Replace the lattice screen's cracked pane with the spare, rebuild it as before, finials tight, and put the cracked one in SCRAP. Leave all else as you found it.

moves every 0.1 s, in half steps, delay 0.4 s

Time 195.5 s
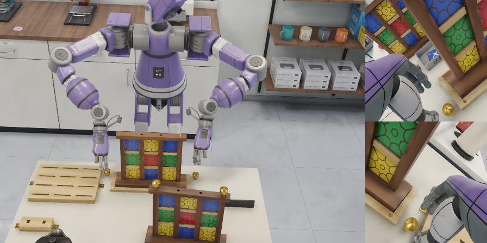C536 R432827622500600500508500400041t515519625i524575626m506576626r490540566e380738686 L533817622500600500517500599042t515482624i523424626m506425625r490460566e593741690

hold
hold
R506514500t500503500i500498500m500499500 L492514501i500501500
R512528501t501510498i499495499m500496499r500500499 L486528501t501488499i500507499m500506499r500500499
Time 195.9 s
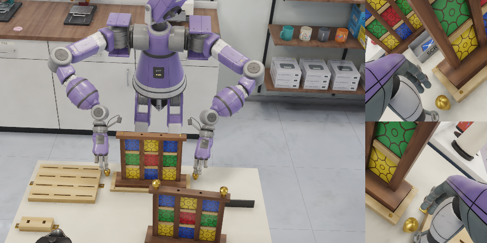C536 R432827622500600500508500400041t515519625i524575626m506576626r490540566e380738686 L534827621500600500518500598042t515482624i523424626m506425625r490460566e591747689

R510534499t500502500i500497500m500498500r500501500 L488534501t500498500i500503499m501502500r500501500
R506532500i500499500m500498500 L494532500t500491499i500506499m500505499r500500499
R504530502r500500501 L496530500t499503501i500499501m500500501r500500501e490512493
R500526502t500499500 L498526500i500499501e492508495
R500516500 L500516500
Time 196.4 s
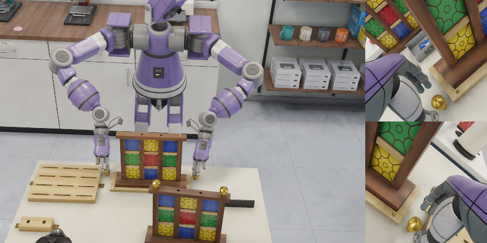C536 R433830622500600500508500400036t515522625i524573626m506574625r490540566e381741685 L532830621500600500518500598038t515479624i523426626m506426625r490459566e590750688

Lt500502500m500499500
hold
hold
Rt500503500i500497500m500497500 Lt500496500i500504500m500504500
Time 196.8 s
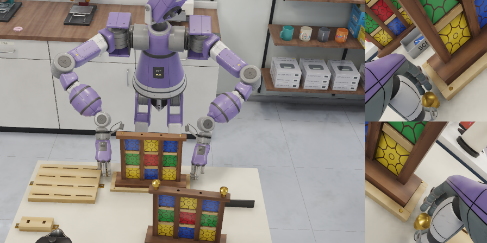C536 R434837622500600500508500400035t515522625i524572626m506572625r490540566e383745684 L531837621500600500518500598033t515477624i523429626m506429626r490460566e587753687

Rt500509500i500491500m500492500 Lt500491500i500510500m500509500
Rt500512500i500487500m500488500 Lt500488500i500513500m500513500
Rt500504500i500496500m500497500 Lt500497499i500503499m500502499r500500499
Rt501507498i499498499m500498499r500500499 Lt502491497i499503498m500502498r500500498
Rt502517494i498495497m500495496r500500497 Lt503481493i499506496m500505496r500500497
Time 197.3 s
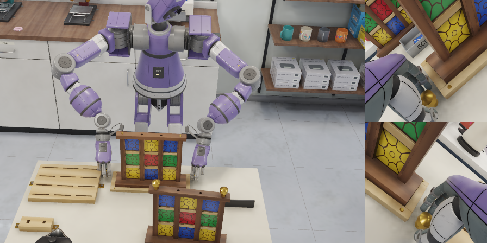C536 R434837622500600500508500400034t515522625i524571626m506572625r490540566e383745684 L531838622500600500518500598034t515478624i523429626m506429626r490460567e587753687

Rt503523491i498490496m500490495 L500498498t503478492i498510496m500508496r500500497
R500492500t502521493r500500497 L500490500t502481494i498512497r500500497
R500482500500498500500t502521493i499487496m500488496r500500497 L500480500500496500500t502481494i498513496m500510496r500500497
R498460500500492500500r500500497 L500456500500490500500r500500497
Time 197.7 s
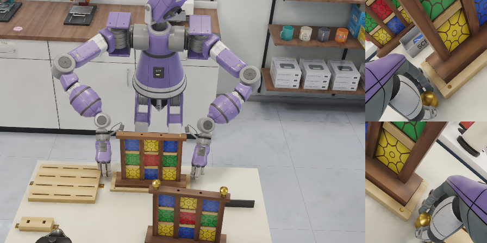C536 R434837622500600500508500400023t515528625i524565626m506566626r490540566e383745684 L531838622500600500518500598023t514473624i524435626m506435625r490460566e587753687

R498436500500486500500r500500497 L500430500500486500500r500500497
R498414500502480500500 L502408500500482500500e514458503
R496404500502476500500i497489497r500501497e473442524 L504398500500478500500i498512497m499509497r500499497e512452501
R498396498500476500500e472452532 L502392500500476500500e508454499
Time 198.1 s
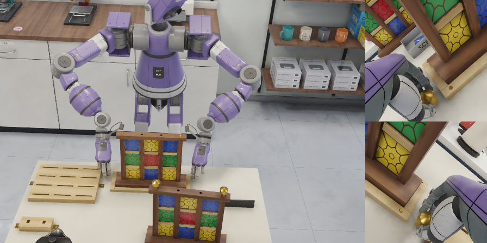C536 R434836622500600500509500400020t515530624i524565625m507566625r490540562e383744684 L531836622500600500516500599020t515470623i524434625m506435624r490460562e588752687

R498394500500476500500e474456532 L502390500502476500500e506456500
R498394500500474500500r500501498 L502388500502476500500r500499499e502454496
R496398500502474500500 L502392500500476500500e498456494
R496392498500474500500 L502386498500476500500e494454492
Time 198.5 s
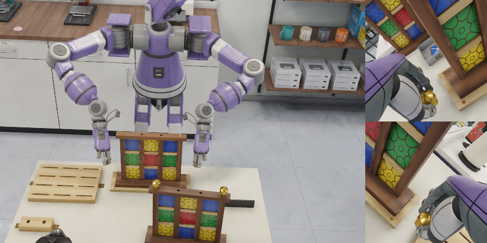C536 R434818622500600500523500403020t515530624i524564625m507565625r490541559e378733688 L532817621500600500503500600020t515470624i524435625m506436624r490459558e591744688

R498396500500476500500 L502392500502476500500r499499499e487454489
R500394498502474500500 L498390496500472498500e481452483
R502398496502472500500 L492400493500470498500e470452474
R512416493500470500500 L481424489500468500500
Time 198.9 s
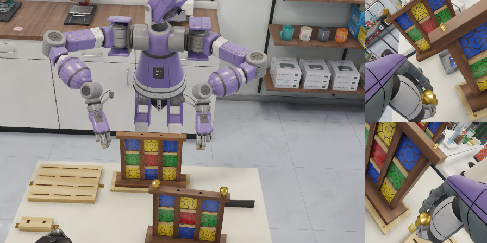C536 R433795622500600500541500409020t515530624i524565625m507565625r490542556e373723695 L532792621500600500484500599020t515470624i524435626m506436625r490458556e592734688

R519438491500468500500 L473452486500468500500
R525462486500468500500 L469476482500470500500
R531482484500470500500 L465492480502470500500
R533496482500470500500 L461502478500470500500
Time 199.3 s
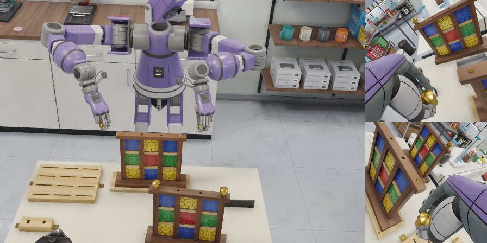C536 R433772621500600500558500418020t515530624i524565625m507565625r490542556e372715699 L532769621500600500464500593020t515470624i524435626m506436625r489457556e588724684

R535502482500470500500 L459504479500470500500
R537506482500470500500 L459506479500468500500e432484466
R537504482500472500500 L463506478500470498500e434474474
R537504482500472500500 L467504480498474498500e441472482
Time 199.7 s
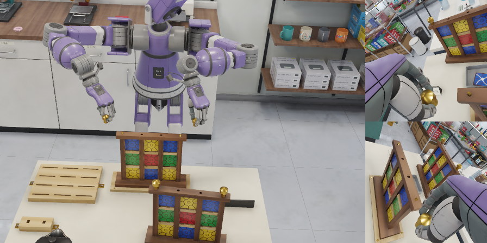C536 R438763619500600500575500434019t516530624i523562625m507566625r490542556e376714693 L525763617500600501443499582020t515470624i524435626m506436625r489457556e576720676

R535506484500472500500t501521493i499492498m499488495r500501500 L473506486500480500500e451480487
R529504486500476500500 L483508491500488500500e469492492
R523506489500480500500 L492516497500494500500e486506493
R516512493500488500500 L496514498498496500500e496508496
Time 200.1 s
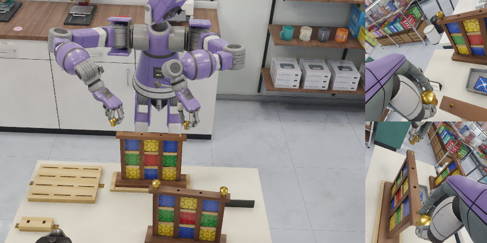C536 R446763615500600500588500453019t516530624i523562625m507566625r490542556e383716685 L516764613500600500426500567020t515470624i524435626m506436625r489457556e562717669

R508514496498494500500 L498506498e496502498
R504510498 L498500500500500500500
hold
Rt500521493i499492497
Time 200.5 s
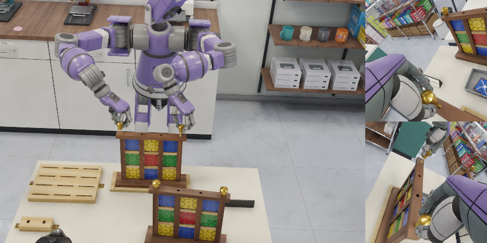C536 R453765611500600500596500471019t516530624i523562625m506566625r490543556e391718678 L512766610501600501419500558020t515470624i524435626m506436625r489457556e554715666

R500500500
hold
hold
hold
